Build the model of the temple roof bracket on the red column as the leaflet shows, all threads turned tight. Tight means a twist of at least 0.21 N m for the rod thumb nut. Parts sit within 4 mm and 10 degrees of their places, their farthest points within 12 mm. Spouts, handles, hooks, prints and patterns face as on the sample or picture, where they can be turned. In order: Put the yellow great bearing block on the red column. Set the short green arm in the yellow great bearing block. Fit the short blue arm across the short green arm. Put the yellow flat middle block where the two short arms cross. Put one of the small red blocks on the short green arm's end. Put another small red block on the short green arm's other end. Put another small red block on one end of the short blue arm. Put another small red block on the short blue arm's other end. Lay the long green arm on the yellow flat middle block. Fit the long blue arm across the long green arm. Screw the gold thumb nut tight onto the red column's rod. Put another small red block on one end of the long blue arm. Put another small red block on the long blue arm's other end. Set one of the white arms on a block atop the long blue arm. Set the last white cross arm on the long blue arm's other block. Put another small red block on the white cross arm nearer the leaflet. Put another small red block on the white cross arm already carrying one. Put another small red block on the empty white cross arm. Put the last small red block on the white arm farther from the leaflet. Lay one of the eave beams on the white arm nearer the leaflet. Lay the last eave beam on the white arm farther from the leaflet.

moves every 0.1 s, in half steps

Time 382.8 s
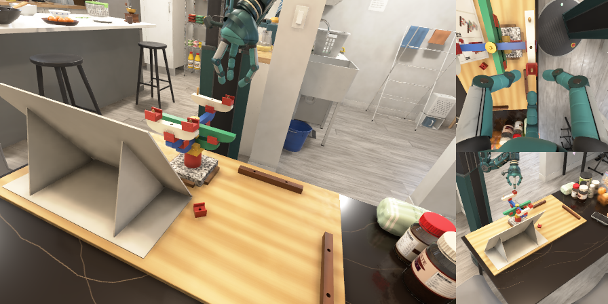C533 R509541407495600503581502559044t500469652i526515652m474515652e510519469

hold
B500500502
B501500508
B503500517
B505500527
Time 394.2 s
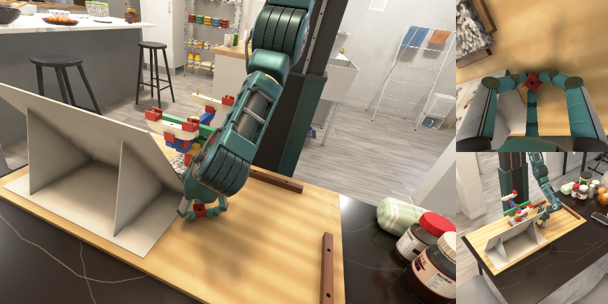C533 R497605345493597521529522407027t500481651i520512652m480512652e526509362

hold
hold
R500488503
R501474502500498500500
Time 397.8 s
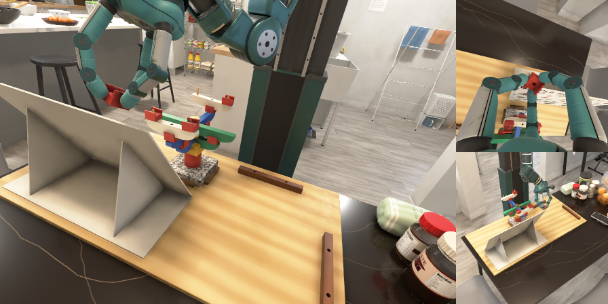C533 R469529324474590465422502563025t500483651i519511652m480512651e517514383

R491474592497560465500i486498495m514497495
R493476598500562466500i486498494m514497494
R496482598502564469500i485498494m515497494
R501486598504564470500i485498494m515497494
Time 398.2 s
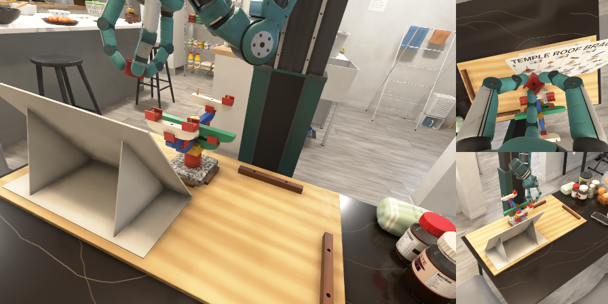C533 R468524344483595474459517589025t500483651i519511651m480512652e518515390

R504490593505564472500i486498495m514497494
R505490587503564473500i486498495m514497494
R500490573501566477500i486498495m514497494
R497488561496564481500i486498494m514497494
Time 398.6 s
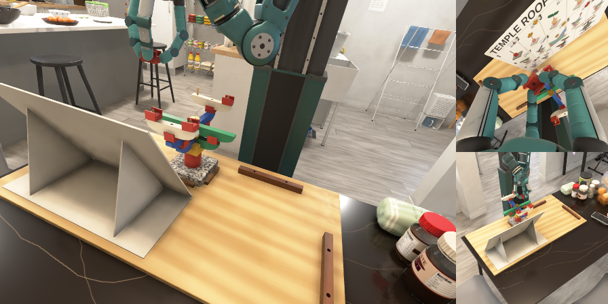C533 R469522361490598481506520598025t500483651i519511652m480512651e521516395

R492488545494556485500i486498494m514497494
R490490531493546490500i486498494m514497494
R492498520495534493500i486498495m515497495
R496508512498520497500i486498495m515497495
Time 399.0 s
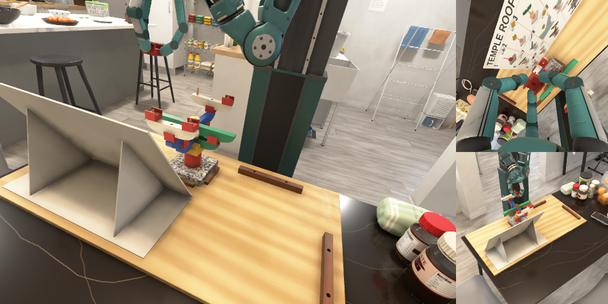C533 R467521367491597479536523590025t500483651i519511651m480512651e523517398

Ri486498495m515497495
R498504501500502500500i486498495m515497494
Ri486498495m515497494
Ri485498495m515497494
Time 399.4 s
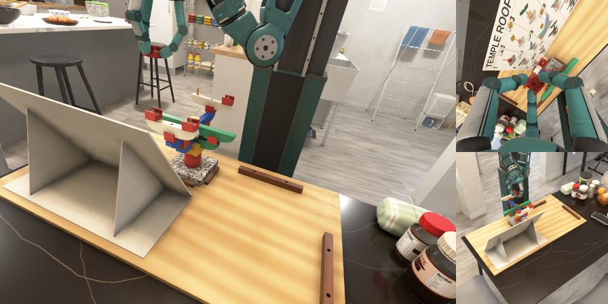C533 R467522368491597479538523590025t500483651i519511651m480512652e524517398

R500500500i486498494m515497494 B499500500
Ri485498494m515497494 B493500500
Ri486498494m515497494 B480500500
Ri487498495m515497494 B465500500
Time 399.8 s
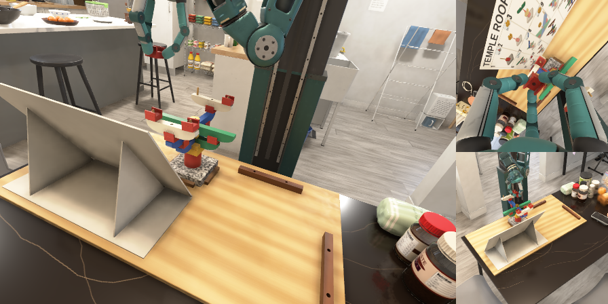C533 R468522371491597480538522590025t500483651i519511651m480512652e526517401

Ri487498495m515497494 B452500499
Ri486498495m515497494 B443500499
Ri486498495m515497494 B437500499
Ri486498495m515497494 B435500500
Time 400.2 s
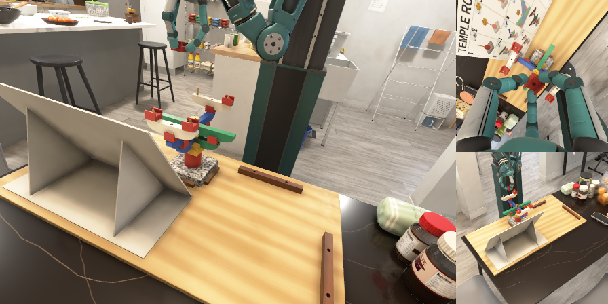C533 R477521395491597479538523590025t500483651i519511651m480512652e533517421

Ri486498494m515497494 B438500500
R499502496i486498494m515497494 B445500500
Ri486498494m515498494 B456500500
Rt500501500i486498495m515497494 B468500500
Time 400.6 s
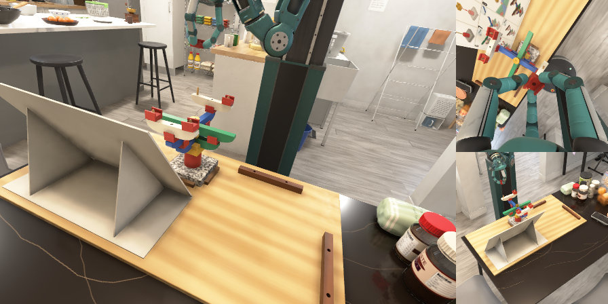C533 R484521415490597479538523590025t500483651i519511651m480512652e541517443

Ri486498495m515497494 B483500500
R497502492i487498495m515497494
Ri486498495m515497494
Ri486498495m515498494
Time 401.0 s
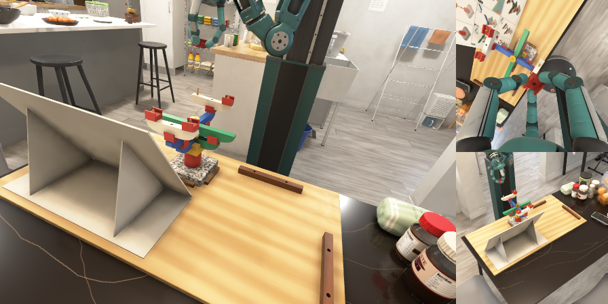C533 R485522417491597479538523590025t500483651i519511651m480512652e542517447

Rt500501499i486498495m515498494
Ri486498495m515498494
Ri486498495m515498494
Ri486498494m515498494
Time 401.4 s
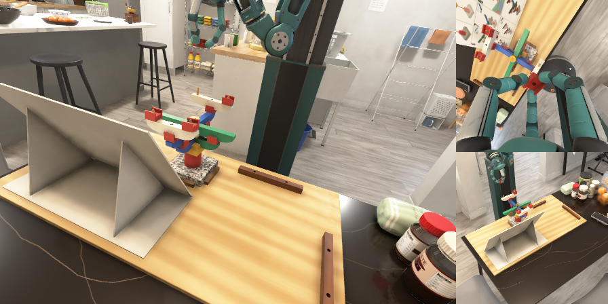C533 R485522417491597479538523590025t500483651i520511651m480511651e542517447

Ri486498495m514498495
Ri486498495m514498495
Ri486498495m514498494
R501504502i486498495m515498495
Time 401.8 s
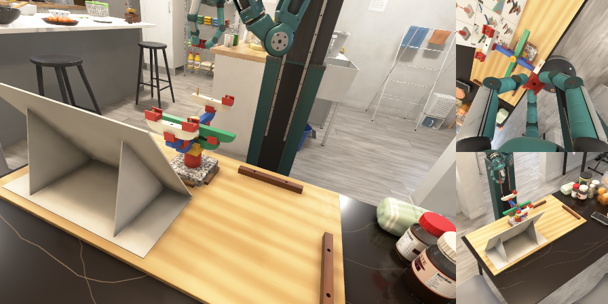C533 R485522417491597479538523590025t500483651i520511651m480511651e542517447

R501522502i486498495m515498495
R501544502i486498495m514498495
R502568499i485497494m515497494
R502582499i485497494m515497494
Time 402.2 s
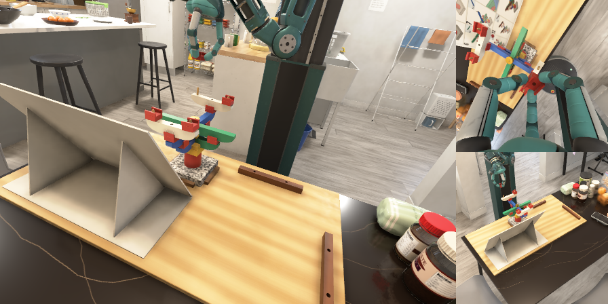C533 R485532417491597479538523590025t500483651i520511651m480512652e549518447

R502580499501502502500i485497494m515497494
R501568502i486498495m515498494
R501550502i486498495m515498494
R500536500i486498495m515498494
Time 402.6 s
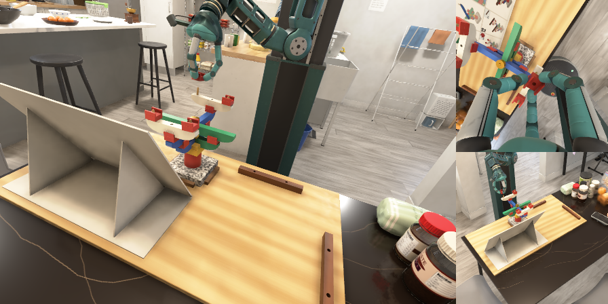C533 R485545417490597479538523590025t500483651i520511652m480511651e557519448

R500518500i486498495m515498495
Ri486498494m514498494
Ri486498494m514498494
R500500500i485497494m515498494
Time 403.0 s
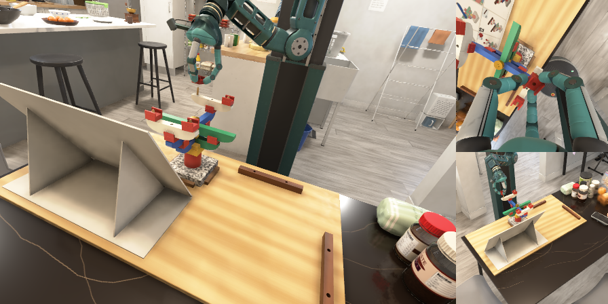C533 R485546417490597479538523590025t500483651i519511651m480512651e559519448

Ri486498495m515498495
Ri486498495m515498494
Ri486498495m515498494
Ri486498495m515497494
R499500498503496498500i486498495m515498495
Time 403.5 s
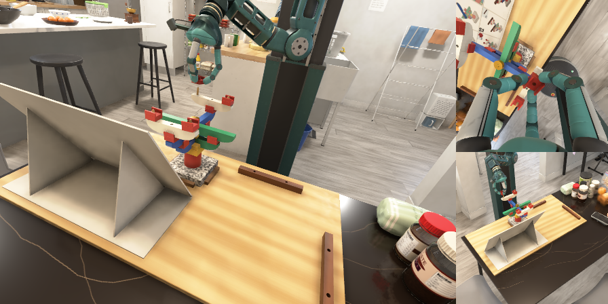C533 R485546417490597480538523590025t500483651i520511651m480512651e559519448

R498500494515488494500i486498495m515498495
R497500490523480491500i486497495m515498495
R499500491519486492500i485497494m515497494
R498500497507494495500i485497494m515497494
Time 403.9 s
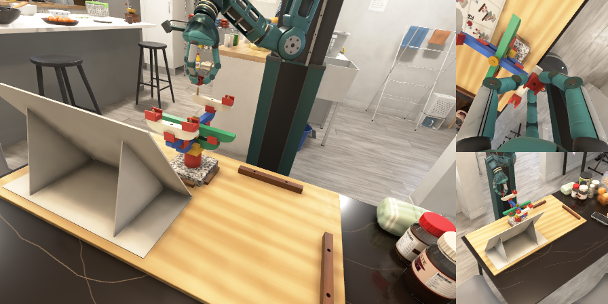C533 R485547416497600491530510595025t500483651i519511651m480512651e552519446

Ri486498494m515498494
Ri486498494m515498494
Ri486498495m515498494
Ri487498495m515498494
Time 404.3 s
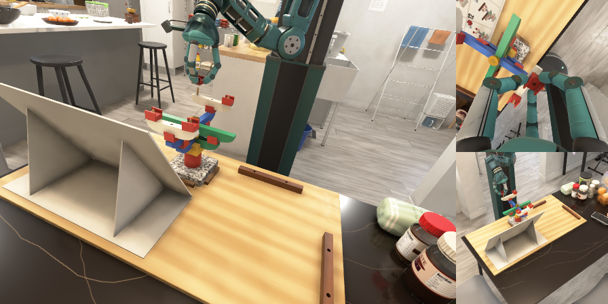C533 R485546416497599490530510595025t500483651i519511651m480512651e551519446

R500500500i487498495m515498494
Ri486498495m515498494
R500502500i486498495m515498494
R502506499503500498500i486498495m515498494
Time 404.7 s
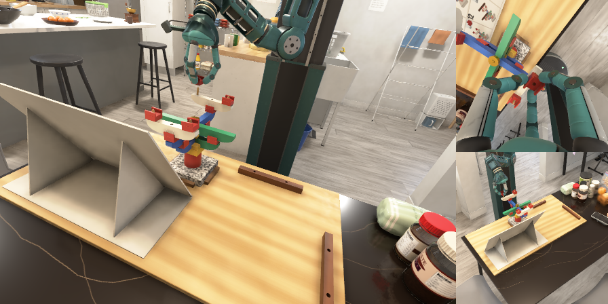C533 R485547416497599490530510595025t500483651i520511651m480512651e551519446

R503510500505500497500i486498495m515498495
R500512500i486498495m515498495
R500512500i486497494m515498494
R500512500i485497494m515497494
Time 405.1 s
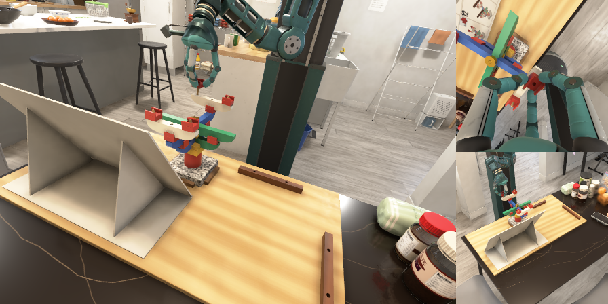C533 R485549416498600492530508595025t500483651i520511651m480512651e551519446

R500512500i485497494m515497494
R498514501i486498495m515498494
R498516501i486498495m515498494
Ri486498495m515498494
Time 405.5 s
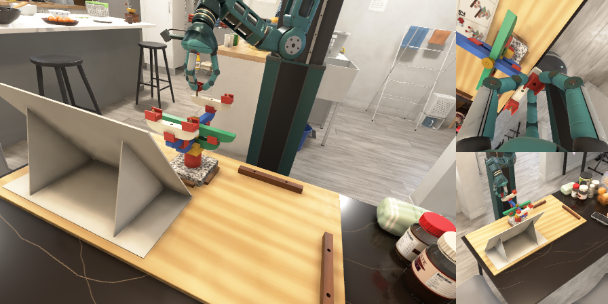C533 R485552416498600492530508595025t500483651i520511651m480511651e552519446

R500506500i486498495m514498495
Ri486498495m514498495
Ri486498495m514498495
Rt499500500i486498495m514498495
R502510499i486498495m514498495
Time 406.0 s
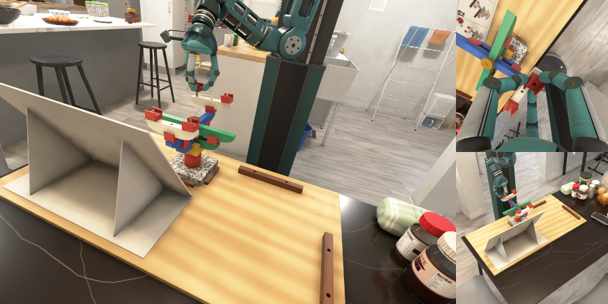C533 R484552416498600492530508595025t500483651i520511651m480511651e552519447

R502516499i486498495m514498495
R502520499i486498495m514498495
R502520499t500505498m511494496
R502524499
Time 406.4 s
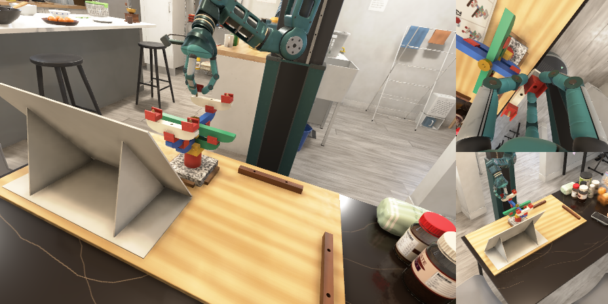C533 R484555416498600492530508595025t500484651i520511651m481511651e553519447

R502524499
hold
Rt500504499i493496498
R502498499i498499500m500500501
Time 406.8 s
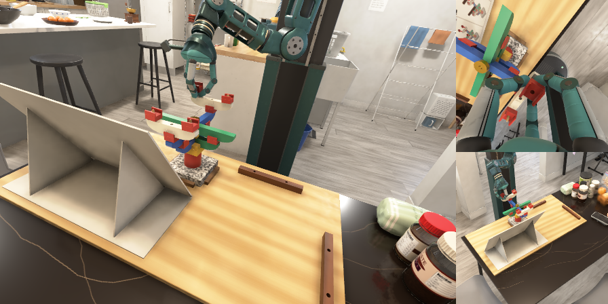C533 R484558416498600492530508595009t500487650i511506648m489506648e554519447

R502494499t500503500i501500502m498501502
R502492499t500500501i503501502m497501502
R500492500i503501503m496501503
Ri503500502m497500502
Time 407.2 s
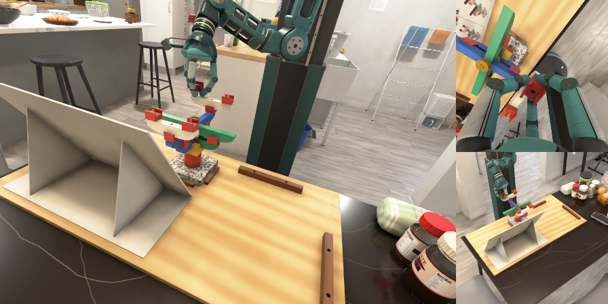C533 R485556416498600492530508595013t500487651i514508651m486508651e554519447

Ri503500501m497500501
Rt500499501i502500501m498500501
Ri502500501m498500501
R500494500t500494501i502501501
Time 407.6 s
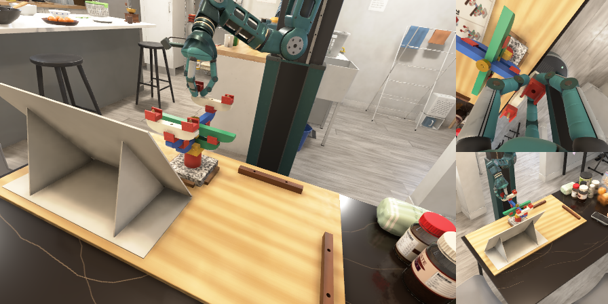C533 R485556416498600492530508595016t500486652i515509652m485509652e553519447

R500474500m499501500
R504454495500498500500t500495501i502501501m498501501
R520444473500492503500t500498500i502501500m498501500
R543452447498482504500t500499500
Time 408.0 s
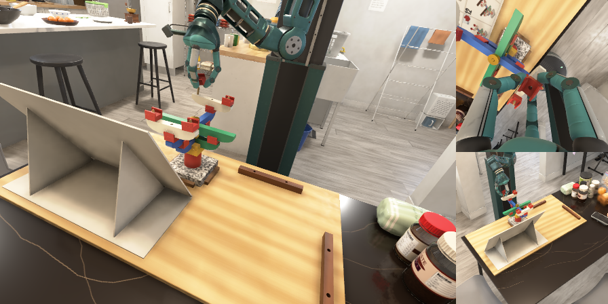C533 R487547413497600492526508596023t500480652i517510653m483510652e552519446

R566478427497474507500
R576502414497470510500
R580520409497468510500
R580530409497468510500
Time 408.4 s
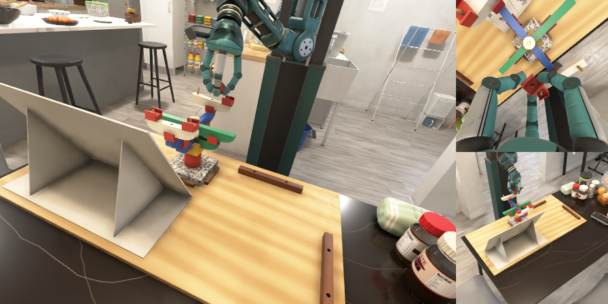C533 R502548395493599490505511599025t500480652i518510652m482510652e559519447

R579536410498468511500
R577538411496468512500
R575546415497470510500
R570558419497474510500
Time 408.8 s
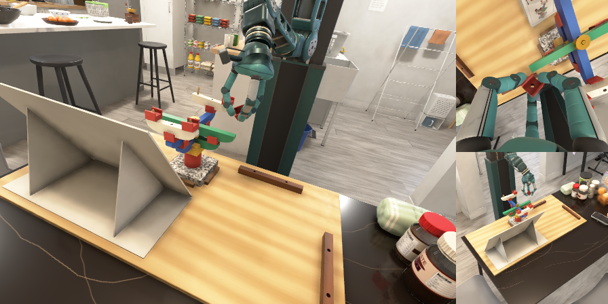C533 R518556378488598487482511598025t500480652i518510652m482510652e563519451

R563574426499478508500
R555588436497482507500
R543602450497486507500
R531612464498490504500
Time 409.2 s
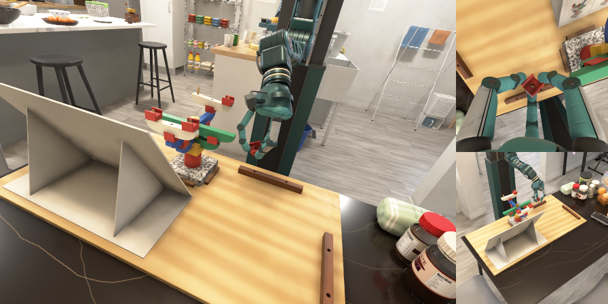C533 R528575366484598485470510595025t500480652i518510652m482510652e562519451

R518616480
R507612493498498501500
R500596500
R497576500
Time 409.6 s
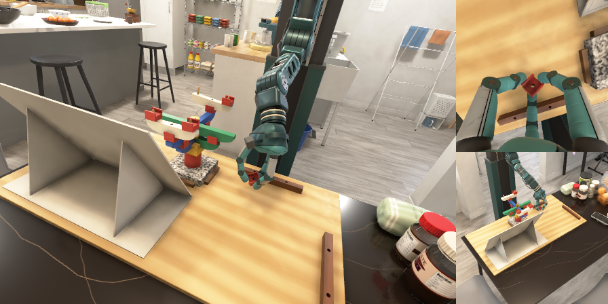C533 R530595364483597484469510594025t500480652i518510652m482510652e560519447

R498556501
R498540501
R500522500
R500508500
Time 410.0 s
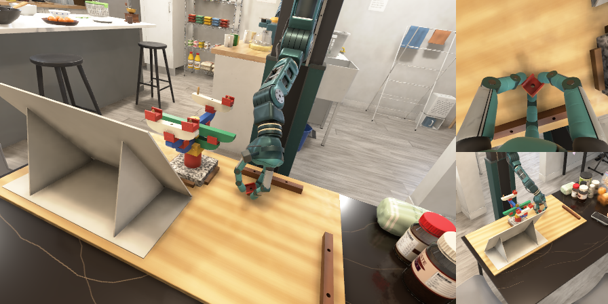C533 R530603364483597484469510594025t500480652i518510652m482510652e558519444

hold
hold
hold
Rt500496500i503502500m497502500
Rt500491500i508504500m492504500
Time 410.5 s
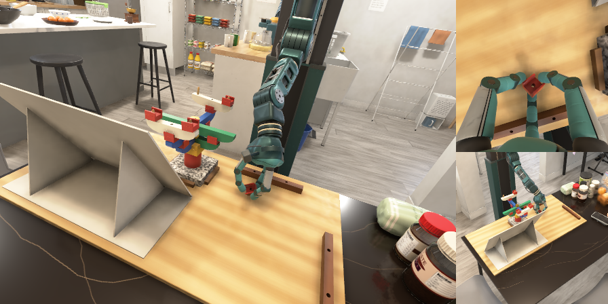C533 R530603364483597484469510594028t500477652i519511652m481511652e558519444

Rt500491500
hold
hold
Ri501501500m499501500
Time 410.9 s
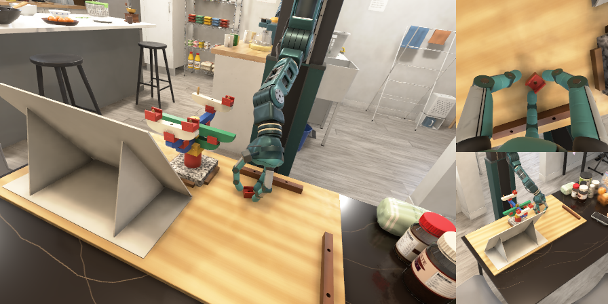C533 R530603364483597484469510594043t500470652i526515652m474515652e558519444

hold
hold
R500486500502498499500
R498474501505492497500
R494470502511484492500
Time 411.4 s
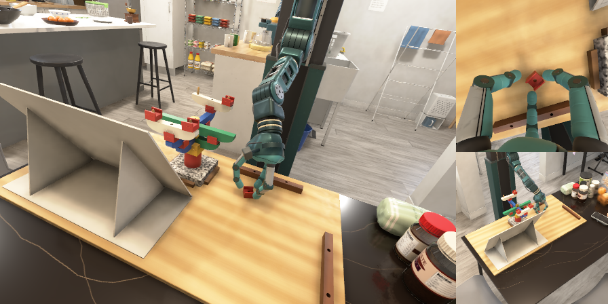C533 R530599364485598486465508593044t500470652i526515652m474515652e558519444

R492474503518476487500
R491478501518472485500
R492484503518472485500
R495490503515478487500
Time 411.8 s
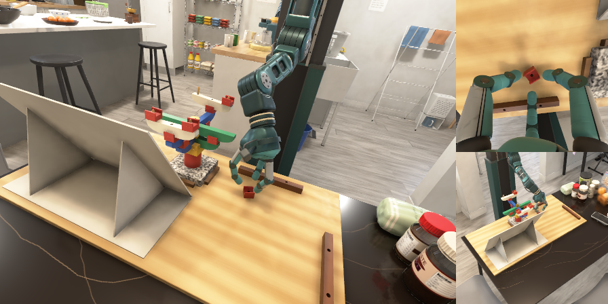C533 R528595365497600496449502586044t500470652i526515652m474515652e554518437

R497492502510484490500
R498494501
hold
R500500500
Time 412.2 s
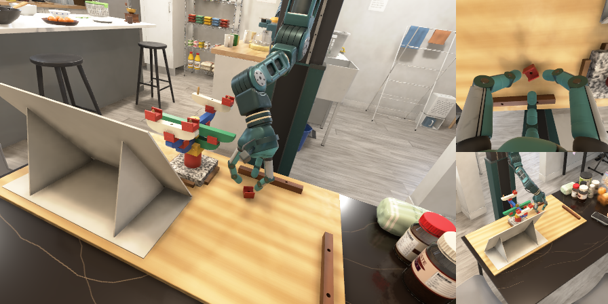C533 R528594365500600499445501583044t500470652i526515652m474515652e551518434

hold
R500504500
R500518500503500500500
R500532500
R502536499
